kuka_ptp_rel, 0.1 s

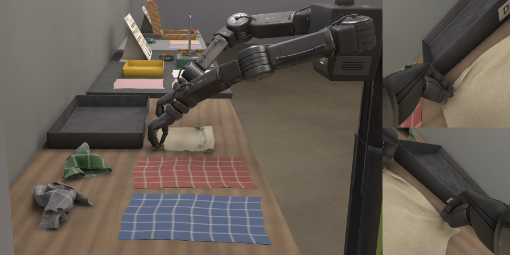R joints 86 30 -120 78 46 -40 81, 640 -163 45, 4 0 -100, 100 0 4, 0, tips 11 42 101, 17 45 105, 3 45 105, -11 41 102, -24 42 92. L joints 76 6 -113 53 51 -43 75, 663 30 13, 2 0 -100, -100 0 -2, 0, tips 12 -31 105, 19 -40 105, 4 -41 104, -11 -38 102, -23 -40 92. Torso joints 808. Base. Camera 617 1782 570, -4 -96 -27, -100 3 1

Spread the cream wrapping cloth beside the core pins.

R: PTP_REL {A1 0.11, A2 0.22, A3 0.01, A4 0.44, A5 -0.16, A6 -0.18, A7 0.16}
L: PTP_REL {A1 0.43, A2 0.49, A3 0.00, A4 1.22, A5 -0.27, A6 -0.50, A7 0.54}
